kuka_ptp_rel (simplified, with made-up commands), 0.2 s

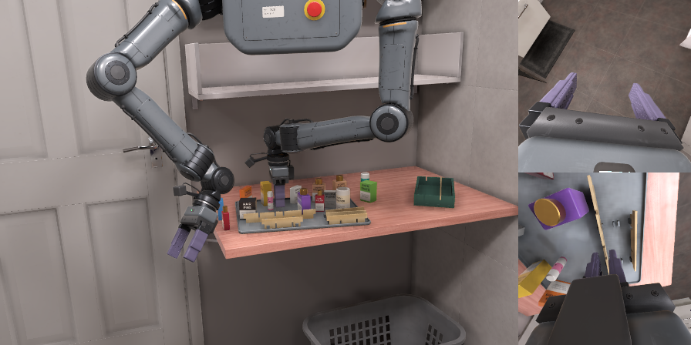R joints -4 5 -72 91 30 -84 118, 168 73 66, 0 0 -100, -97 -25 0, 18. L joints -55 32 -37 102 4 -83 -4, -204 271 53, -59 33 -74, 70 67 -26, 94. Torso joints 734. Base. Camera -1236 -111 536, 95 17 -25, 16 -99 -4

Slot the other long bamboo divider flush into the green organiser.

R: PTP_REL {A1 -0.84, A2 -1.03, A3 1.34, A4 -2.56, A5 -0.75, A6 2.17, A7 -0.53}
